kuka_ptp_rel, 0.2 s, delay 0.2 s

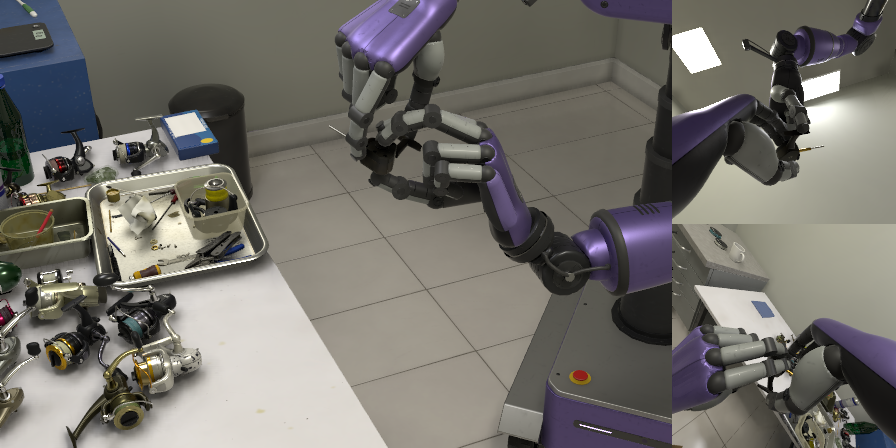R joints -41 137 48 120 68 -74 95, 755 -387 312, 7 -15 -99, 93 -36 12, 57, tips 26 25 218, 26 139 219, 11 79 110, -18 75 98, -39 73 89. L joints 51 -7 -67 56 31 51 14, 779 -371 293, 39 -91 15, 4 -14 -99, 53, tips 26 -42 218, 41 -121 219, 11 -121 219, -17 -70 116, -38 -68 104. Torso joints 410. Camera 2104 154 1063, -77 -36 -53, -40 91 -4

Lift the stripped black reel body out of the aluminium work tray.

R: GRIP(42.3)
L: GRIP(41.4)
L: SET_index({index_x 0.0, index_y 1.0, index_z 0.0})
L: SET_middle({middle_x 0.0, middle_y 1.9, middle_z 0.0})
